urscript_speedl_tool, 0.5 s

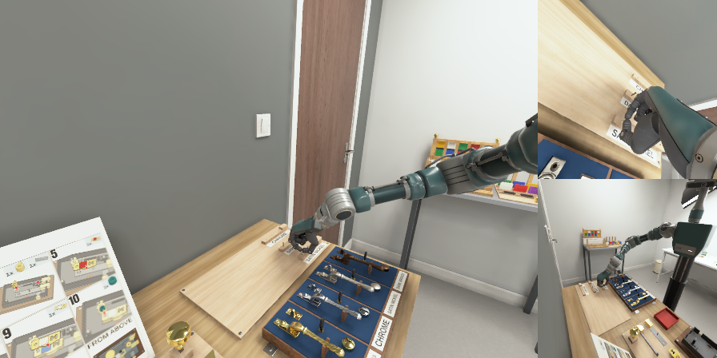R 115 466 685, 3 100 4, -80 0 61, 0, tips 18 37 106, 19 53 108, 6 44 74, -10 40 66, -22 39 59. Base. Camera 484, 0 30 95, 100 -1 0

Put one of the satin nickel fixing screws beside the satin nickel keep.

speedl(in_tool([-0.001, 0.000, -0.013, 0.00, 0.00, 0.00]), a=5)
rq_move(255)
set_thumb([0.000, 0.000, -0.002])
set_index([0.000, -0.002, -0.001])
set_middle([0.000, 0.001, -0.008])
set_ring([0.000, 0.000, -0.008])
set_little([0.001, 0.001, -0.006])
set_base([0.000, 0.000, 0.000])
